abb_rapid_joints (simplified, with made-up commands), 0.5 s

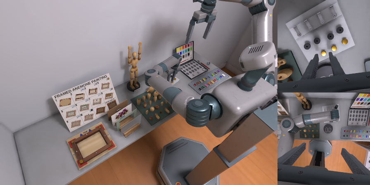R joints 138 18 -93 94 -43 98 -101, 442 -24 600, 0 0 -100, 0 -100 0, 128. L joints 72 3 -88 76 72 -87 71, 614 -79 58, 0 0 -100, -4 -100 0, 37. Torso joints 694. Base. Camera -166 722 1132, 55 -34 -76, -47 -88 5
T_ROB_R: MoveAbsJ [138.1,18.1,-92.7,94.4,-43.3,98.3,-101.2], v10, fine, tool0;
T_ROB_R: g_MoveTo 128.0;
T_ROB_L: MoveAbsJ [72.2,3.3,-87.9,75.7,72.2,-86.8,70.5], v10, fine, tool0;
T_ROB_L: g_MoveTo 36.9;
Set_torso [693.9];
Set_base [0.0,0.0,0.0];

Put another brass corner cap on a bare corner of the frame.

T_ROB_L: MoveAbsJ [70.9,3.1,-88.4,74.5,71.2,-85.6,70.0], v20, fine, tool0;
T_ROB_L: g_MoveTo 33.9;
